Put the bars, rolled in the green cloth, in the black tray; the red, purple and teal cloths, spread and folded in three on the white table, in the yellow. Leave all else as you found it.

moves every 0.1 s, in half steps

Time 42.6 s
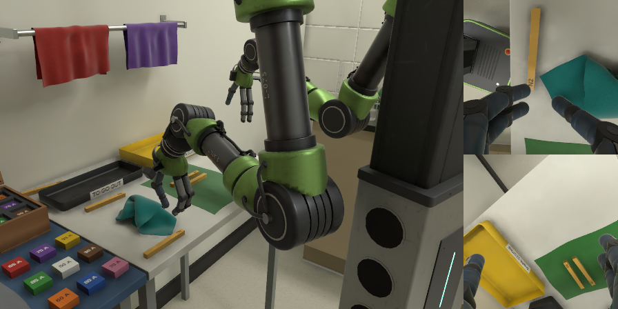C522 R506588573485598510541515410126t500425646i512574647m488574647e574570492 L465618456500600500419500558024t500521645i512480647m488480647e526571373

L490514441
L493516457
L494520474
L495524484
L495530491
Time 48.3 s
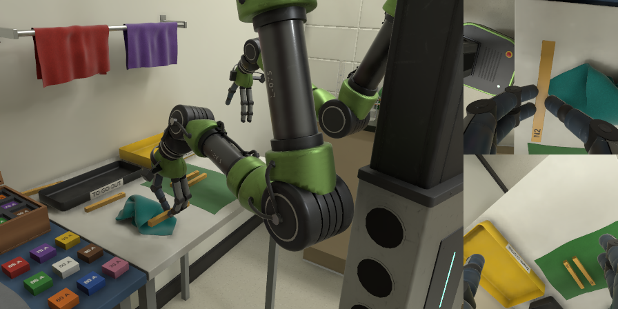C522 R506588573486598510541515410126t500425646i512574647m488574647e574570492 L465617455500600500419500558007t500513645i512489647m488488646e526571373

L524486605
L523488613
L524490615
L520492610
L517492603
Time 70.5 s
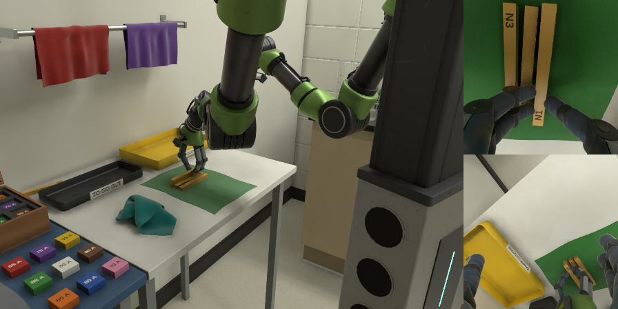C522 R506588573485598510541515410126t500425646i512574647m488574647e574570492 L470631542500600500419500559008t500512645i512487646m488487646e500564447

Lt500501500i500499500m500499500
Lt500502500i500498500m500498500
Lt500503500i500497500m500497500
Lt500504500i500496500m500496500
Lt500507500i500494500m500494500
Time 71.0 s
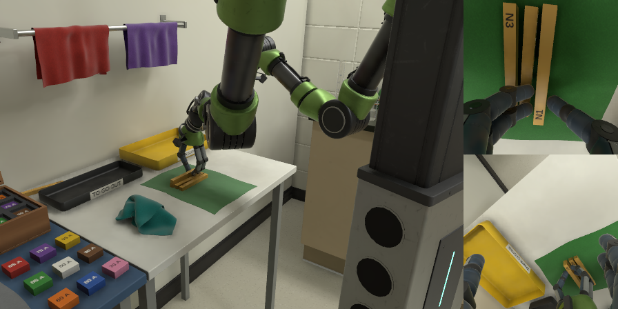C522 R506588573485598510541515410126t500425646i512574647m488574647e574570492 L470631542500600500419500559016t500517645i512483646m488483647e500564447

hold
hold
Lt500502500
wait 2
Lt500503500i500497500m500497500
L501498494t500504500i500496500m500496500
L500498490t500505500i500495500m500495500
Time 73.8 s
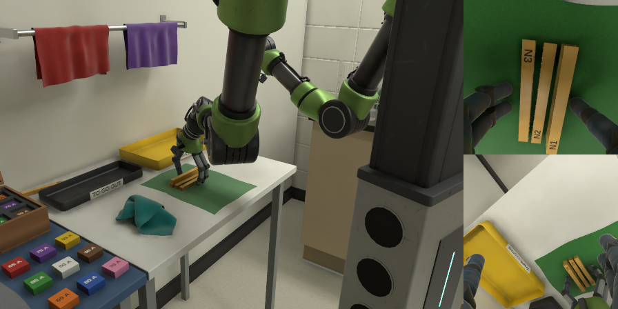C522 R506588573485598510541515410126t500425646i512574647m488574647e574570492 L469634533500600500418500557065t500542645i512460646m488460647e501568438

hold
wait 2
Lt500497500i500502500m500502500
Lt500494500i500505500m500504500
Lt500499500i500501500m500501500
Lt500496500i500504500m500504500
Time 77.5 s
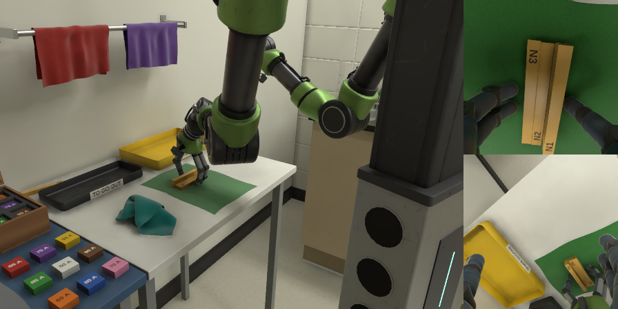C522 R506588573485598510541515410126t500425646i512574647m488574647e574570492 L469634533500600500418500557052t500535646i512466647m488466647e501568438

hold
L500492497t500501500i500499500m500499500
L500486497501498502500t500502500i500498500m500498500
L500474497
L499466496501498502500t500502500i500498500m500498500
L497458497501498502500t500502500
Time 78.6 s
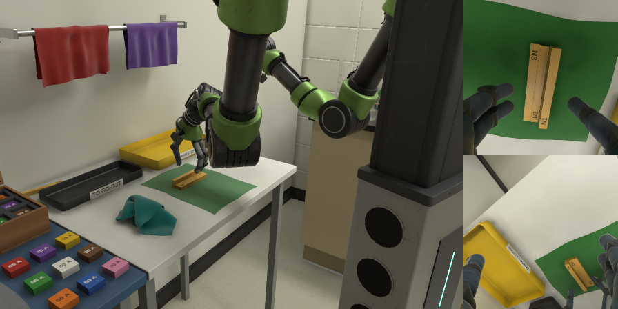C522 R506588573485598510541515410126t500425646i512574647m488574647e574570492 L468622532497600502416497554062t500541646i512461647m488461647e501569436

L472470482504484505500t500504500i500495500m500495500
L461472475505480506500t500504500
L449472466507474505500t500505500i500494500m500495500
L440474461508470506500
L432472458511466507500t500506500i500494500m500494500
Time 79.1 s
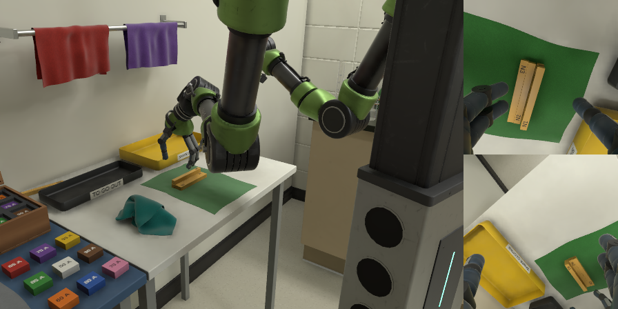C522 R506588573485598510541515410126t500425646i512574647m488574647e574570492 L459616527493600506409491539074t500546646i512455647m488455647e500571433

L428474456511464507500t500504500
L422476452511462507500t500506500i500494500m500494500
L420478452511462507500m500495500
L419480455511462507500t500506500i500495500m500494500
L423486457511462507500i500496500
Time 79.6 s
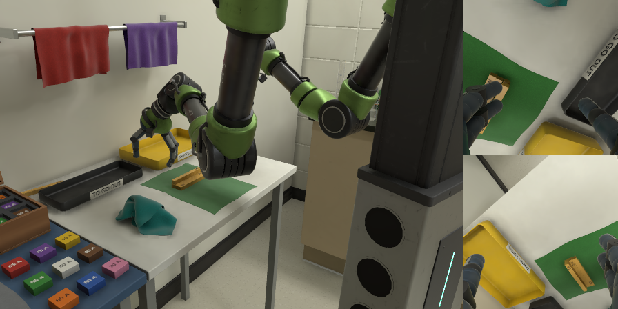C522 R506588573485598510541515410126t500425646i512574647m488574647e574570492 L442611517486598512402485512089t500554646i512448647m488447647e498572429

L426488460509464505500t500506500i500494500m500494500
L431492463509466505500t500505500
L435494468511468504500t500505500i500495500m500495500
L438498471511468504500t500505499i500495499m500495499
L436500472514468504500
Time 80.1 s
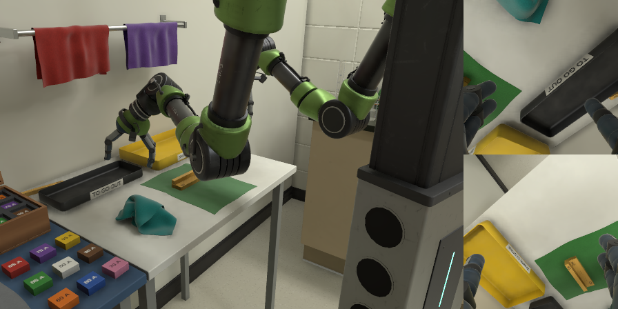C522 R506588573485598510541515410126t500425646i512574647m488574647e574570492 L426609510480597515403482485103t500561646i512441647m488440647e494571428

L432500473514466504500t500504500i500495500m500496500
L430500472515466503500i500497500m500497500
L429500473515464503500t500503500i500497500m500497500
L429502473517466505500t500502500i500498500m500497500
L431500476518466503500t500504500i500496500m500496500
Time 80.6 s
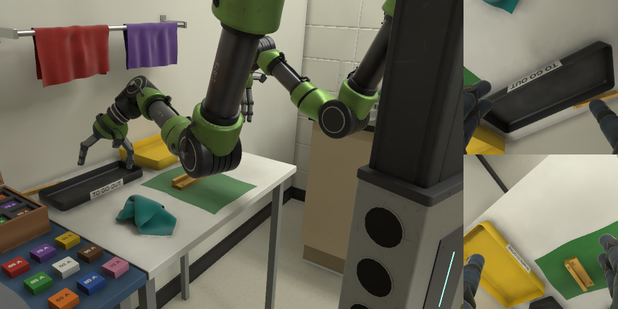C522 R506588573486598510541515410126t500425646i512574647m488574647e574570492 L411610504473594520411483458113t500566645i512436647m488435647e489570429

L433500478518468503500
L435500478517468502500t500504500i500496500m500497500
L442502480515470503500m500497500
L448500483514474501500t500504500i500496500m500496500
L456502484513478503500
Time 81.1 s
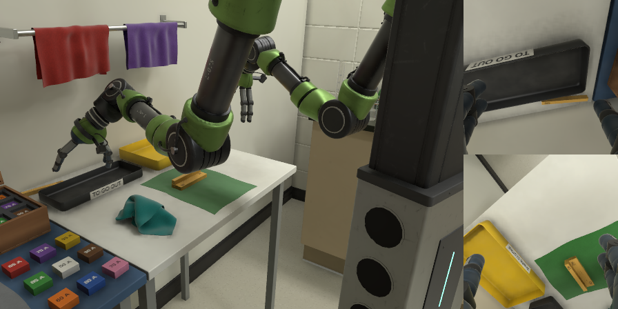C522 R506588573486598510541515410126t500425646i512574647m488574647e574570492 L396610500466591524423489437124t500571645i512430647m488429647e484568431

L463500486510482502500t500503500i500497500m500497500
L474500490507486502500t500502500i500498500m500498500
L482498494506490501500
L492498496
hold
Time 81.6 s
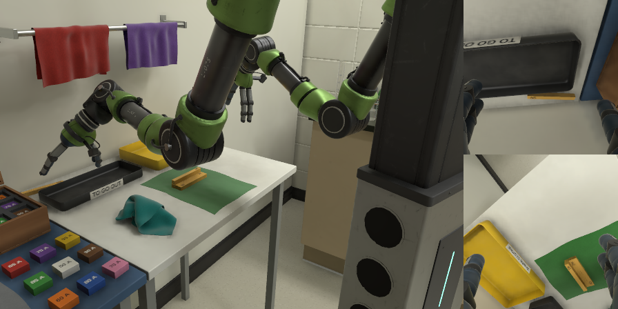C522 R506588573486598510541515410126t500425646i512574647m488574647e574570492 L390611498463589526430492429126t500575645i512426646m488426646e481567432

hold
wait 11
R502496499e495504504 L502496499e498506504
Re494512508 Le497514505
Re490522510 Le497524505
Re487528513 Le495532507
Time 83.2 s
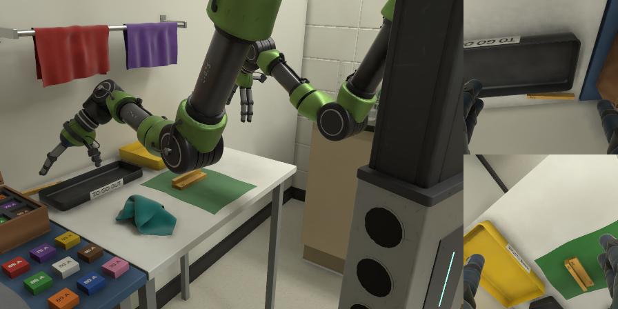C522 R506588573485598510541515410126t500425646i512574647m488574647e573572493 L390611498463589526430492429126t500575645i512426646m488426646e480569432

Re487532516 Le495538507
Re484536518 Le494542508
Re484536518 Le494542508
Re484536518 Le492542509
R502498499e484532518 Le492538509
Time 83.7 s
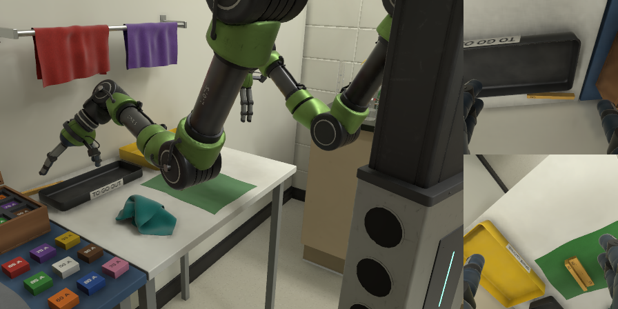C522 R506588573485598510541515410126t500425646i512574647m488574647e571580496 L390610498463589526430492429126t500575645i512426646m488426646e480578433

Re486528517 L502500499e494532508
Re487522513 Le494526508
R502500499
hold
hold
hold
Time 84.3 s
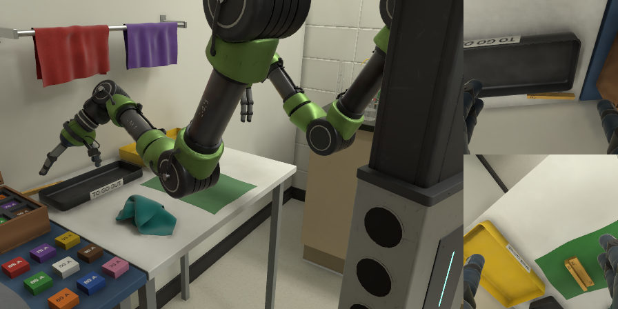C522 R506588573485598510541515410126t500425646i512574647m488574647e569584498 L390611498463589526430492429126t500575645i512426646m488426646e479583433

L496502501501500502500
L487504506504498502500
L472508510508498501500
L461514516513498500500
L451518519516496500500
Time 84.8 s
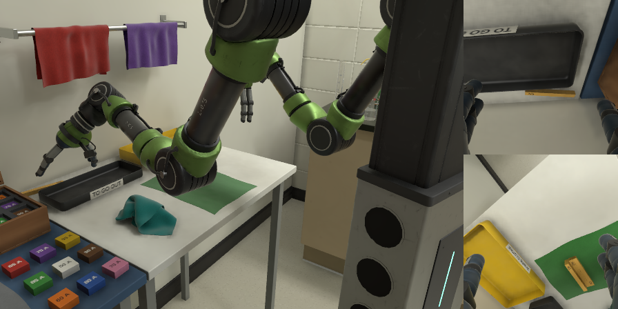C522 R506588573486598510541515410126t500425646i512574647m488574647e569584498 L386612500462588529431495428126t500575645i512426646m488426646e477582434

L447522523517496499500
L442522524517496502500
L443524526516498500500
L448522525514498501500
L452522521
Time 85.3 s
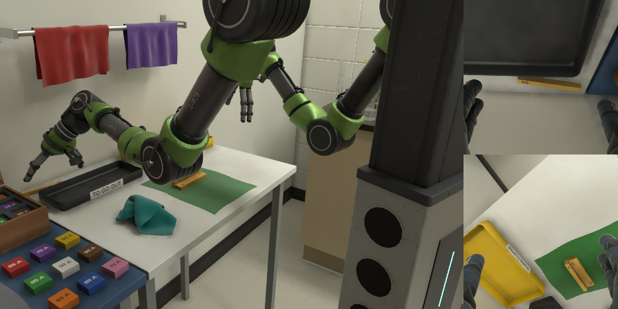C522 R506588573486598510541515410126t500425646i512574647m488574647e569584498 L373617506462584538433503426126t500575645i512426646m488426646e469577438

L461524519506498501500
L467526517
L470526517
L473530514
L476528515
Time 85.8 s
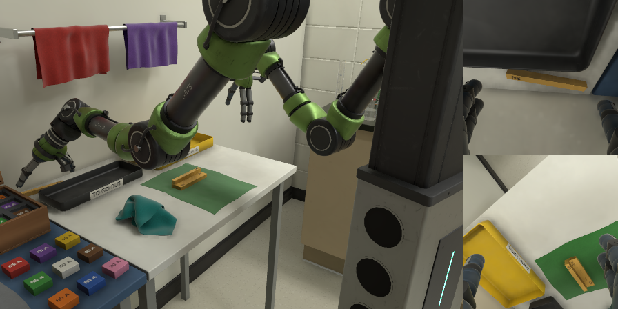C522 R506588573486598510541515410126t500425646i512574647m488574647e569584498 L365624510461583540434505425126t500575645i512426646m488426646e462571443

L479526512
L485520510
L491514505
L496506501
R503498497
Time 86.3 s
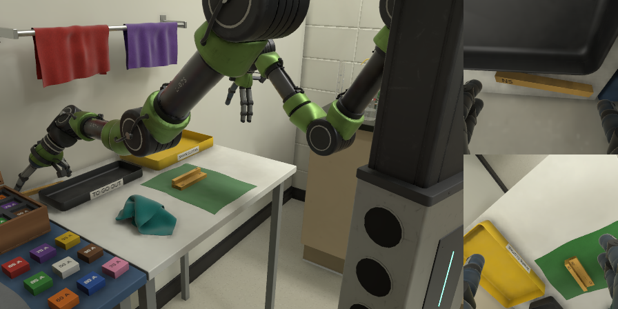C522 R506588573486598510541515410126t500425646i512574647m488574647e569584498 L362629513461583540434505425126t500575645i512426646m488426646e458566446

L502498499
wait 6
L503496497
hold
hold
hold
L503500500
L500502500
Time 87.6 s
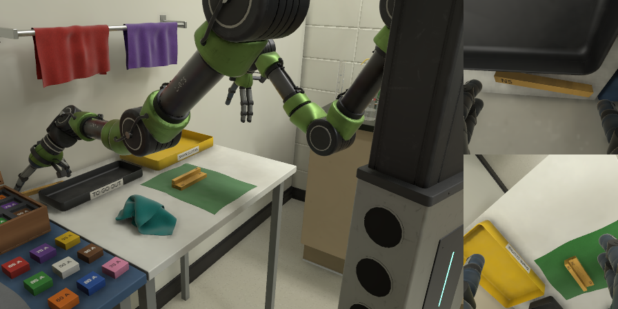C522 R506588573486598510541515410126t500425646i512574647m488574647e569584498 L361629513461583540434505425126t500575645i512426646m488426646e458566446

L498506501
L497508503
L497510503
L498510501
L500510500
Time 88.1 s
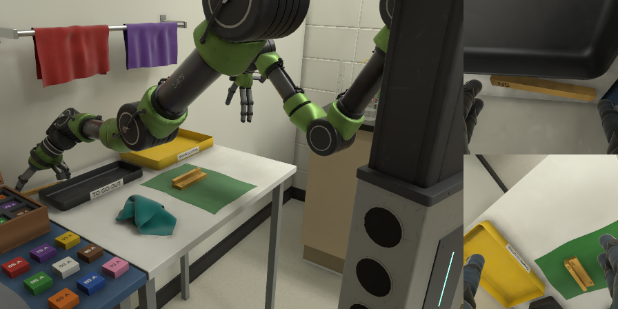C522 R506588573486598510541515410126t500425646i512574647m488574647e569584498 L360631513461583540434505425126t500575645i512426646m488426646e456563447

L500510500
L500508500
L502508499
L503506497
L503504497
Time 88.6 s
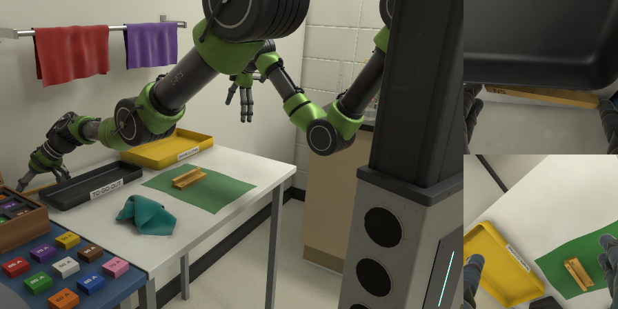C522 R506588573486598510541515410126t500425646i512574647m488574647e569584498 L360634514461583540434505425126t500575645i512426646m488426646e455561449

hold
hold
hold
Lt500495500i500505500m500505500
Lt500494500
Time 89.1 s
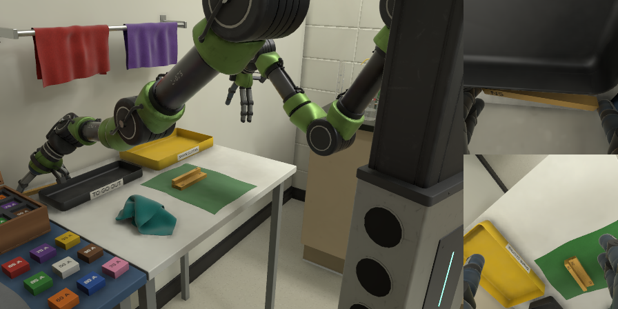C522 R506588573486598510541515410126t500425646i512574647m488574647e569584498 L360634514461583540434505425126t500573645i512429647m488429647e455561449

Li500505500m500505500
Lt500499501i500501501m500500501
Lt500496503i500505503m500502502
Lt500492503i500508503m500504502
Lt500492503m500505502
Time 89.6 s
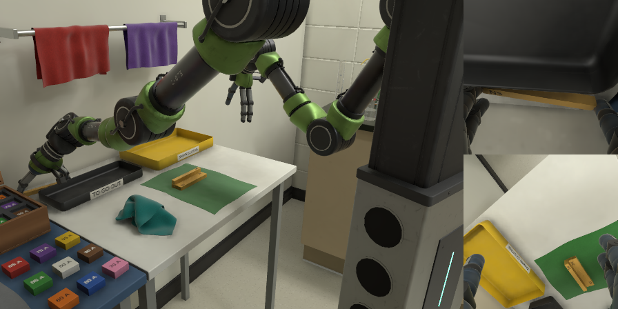C522 R506588573486598510541515410126t500425646i512574647m488574647e569584498 L360634514461583540434505425121t500570646i512429647m488433648e455561449

Lt500492502i500508502m500504501
Li500509503m500503501
Lm500502500
Li500510503
Lm500501500
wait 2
L503494497
L504488499
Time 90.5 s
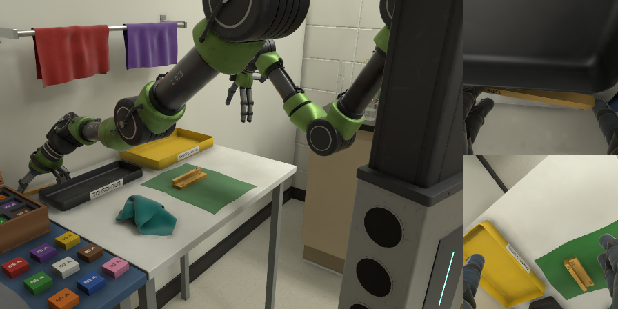C522 R506588573486598510541515410126t500425646i512574647m488574647e569584498 L360634514461583540434505425118t500568647i512429647m488437649e455561449

L506480498
L506472498
L507466496
L507462496
L507462496
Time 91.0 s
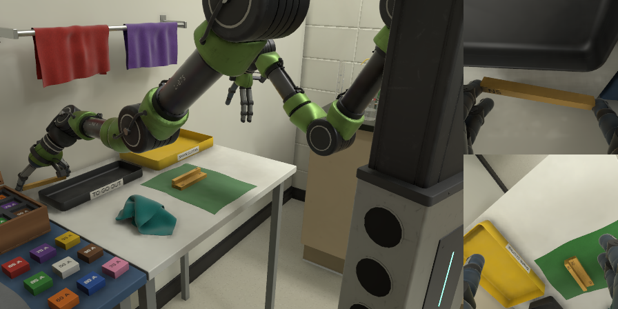C522 R506588573486598510541515410126t500425646i512574647m488574647e569584498 L361628514461583540434505425118t500568647i512429647m488437649e457564447

L507466496
L506474498
L504480499
hold
hold
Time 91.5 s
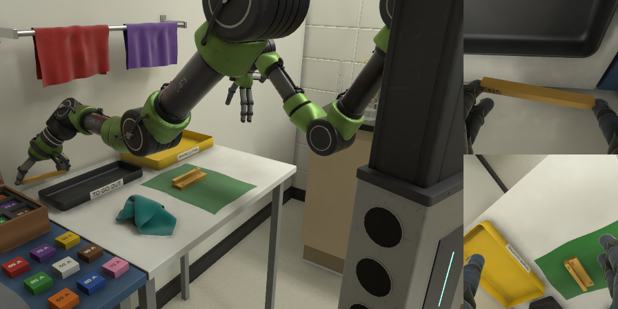C522 R506588573486598510541515410126t500425646i512574647m488574647e569584498 L361624513461583540434505425118t500568647i512429647m488437649e458566446

L503496497
hold
hold
L510496500
L521496501
L539494504
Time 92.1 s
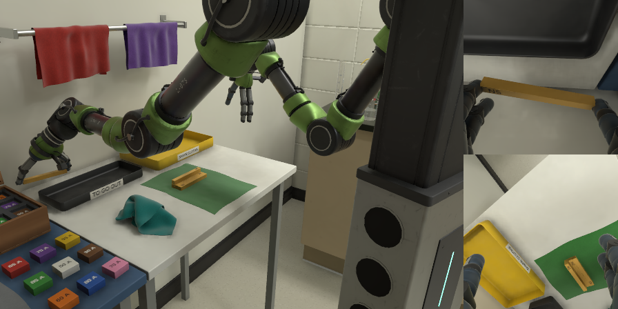C522 R506588573486598510541515410126t500425646i512574647m488574647e569584498 L363623514461583540434505425118t500568647i512429647m488437649e459567445

L556492508t500495501i500511503
L573488513
L587488514
L596488517
L605490518
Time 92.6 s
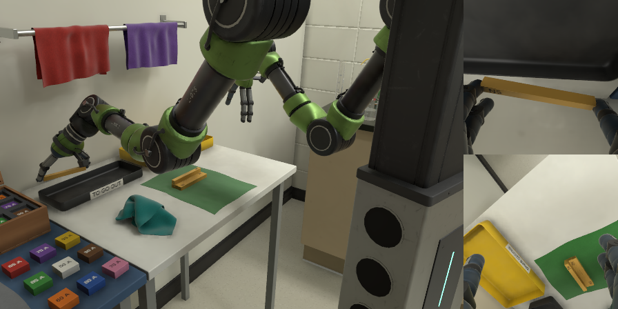C522 R506588573486598510541515410126t500425646i512574647m488574647e569584498 L378622516461583540434505425118t500569646i512430647m488437649e470575443

L609490519
L610492518
L609492519500498500500
L608496518
L606496519
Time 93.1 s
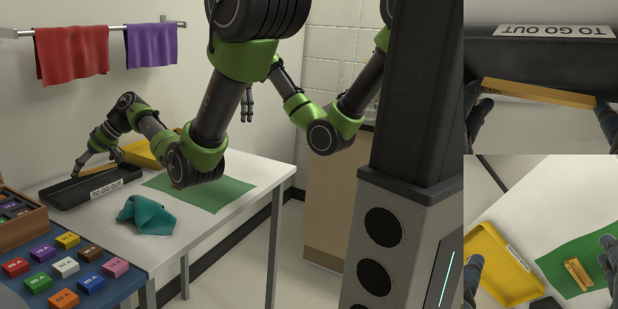C522 R506588573486598510541515410126t500425646i512574647m488574647e569584498 L402620521460583540434505425118t500569646i512430647m488437649e483582440

L608498518
L613500518500498500500
L620502521
L627504523500496500500
L627502523500496500500
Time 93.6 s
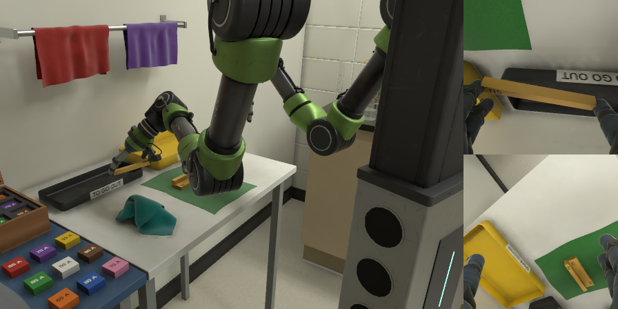C522 R506588573486598510541515410126t500425646i512574647m488574647e569584498 L427620525459583539436504424118t500569646i512430647m488437649e493586437

L627504523499494498500
L621504522500494497500
L613506518500494497500
L601506516500494500500
L585506513
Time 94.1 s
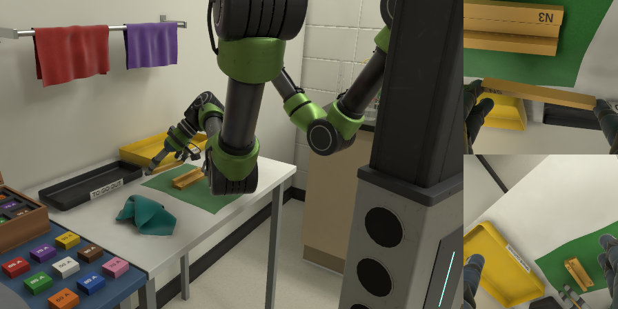C522 R506588573486598510541515410126t500425646i512574647m488574647e569584498 L452622530458583537439505421118t500569646i512430647m488437649e502586439

L570504510500496500500
L553506505500494497500
L542508501500492497500
L534510501500492500500
L528512500500492500500
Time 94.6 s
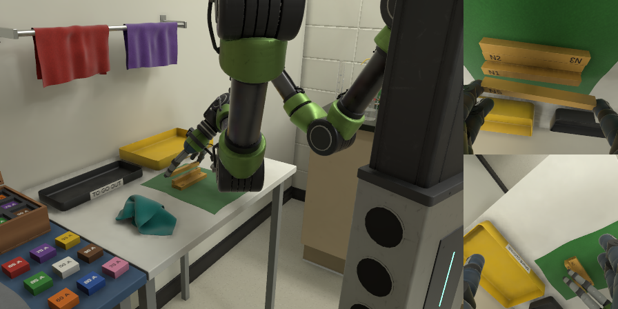C522 R506588573486598510541515410126t500425646i512574647m488574647e569584498 L465623532456583535443505418118t500569646i512430647m488437649e505585441

L526512500500492500500
L522512498499492498500
L517508499500494500500
L512506498500496500500
hold
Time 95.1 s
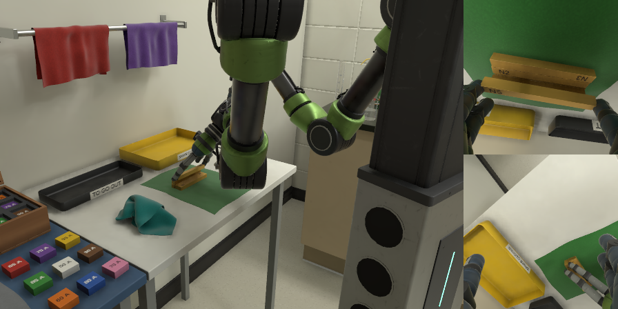C522 R506588573485598510541515410126t500425646i512574647m488574647e569584498 L469626532454583532448504415118t500569646i512430647m488437649e507585442

L502500499
hold
hold
hold
hold
L497500497t500493502i500510502m500501500
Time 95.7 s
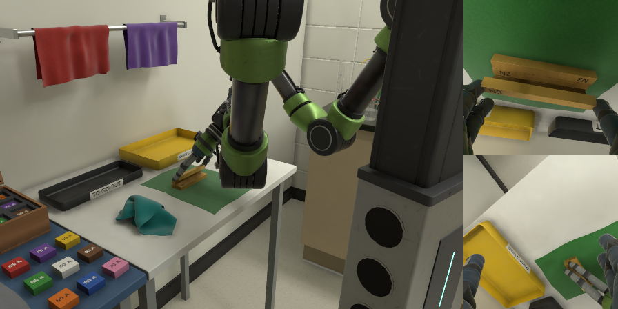C522 R506588573485598510541515410126t500425646i512574647m488574647e569584498 L469626532454583532448504415118t500569646i512430647m488437649e507584443

hold
hold
hold
L500500497
L500504497
L500508497
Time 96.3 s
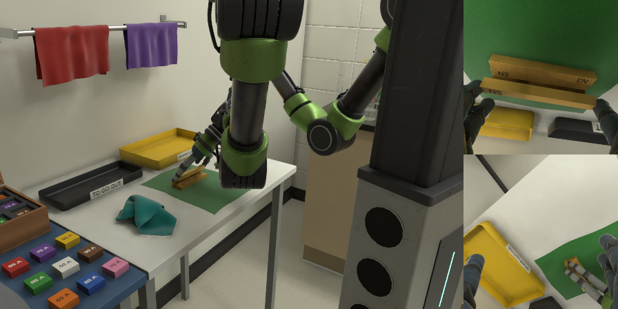C522 R506588573485598510541515410126t500425646i512574647m488574647e569584498 L469627532454583532448504415118t500569646i512429646m488438649e507585442

L499512498
L499514498
L497514500
L497510500
L499508498
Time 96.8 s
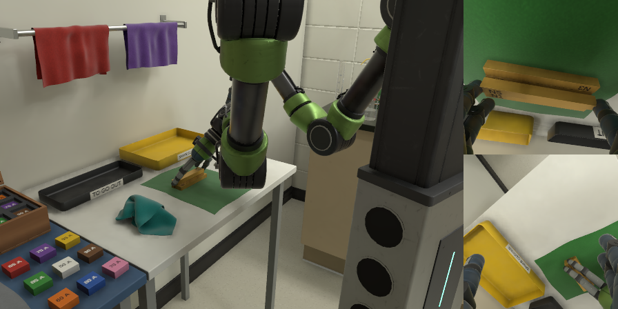C522 R506588573485598510541515410126t500425646i512574647m488574647e569584498 L468630532454583532448504415118t500569646i512429646m488438649e507584442

Li500513503
hold
hold
Lt500494502i500510503
Lt500498501i500504502
Lt500501500i500499500
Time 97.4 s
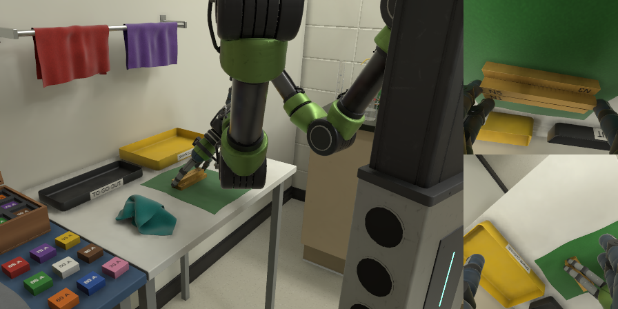C522 R506588573485598510541515410126t500425646i512574647m488574647e569584498 L468631532454583532448505415119t500570646i512429646m488438649e507585442

Lt500502500i500498500m500498500
Lt500503500i500497500m500496500
Lt500503500i500497500m500496500
hold
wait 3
L502496499
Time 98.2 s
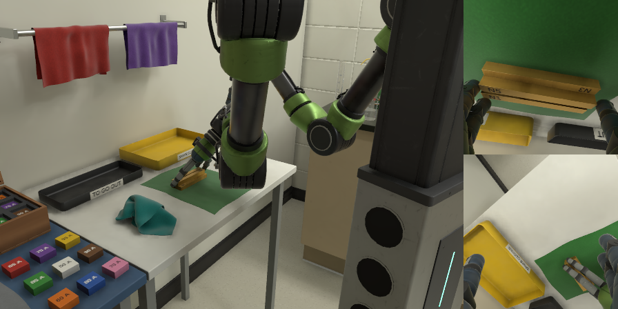C522 R506588573485598510541515410126t500425646i512574647m488574647e569584498 L468631532454583532448504415126t500574646i512425646m488434649e507585442

L502494499498502501500
L503488497497504503500m500499500
L502484496497506505500t500501500m500496499
L502480496497510505500i500501500m500494498
L502478496495512507500m500494498
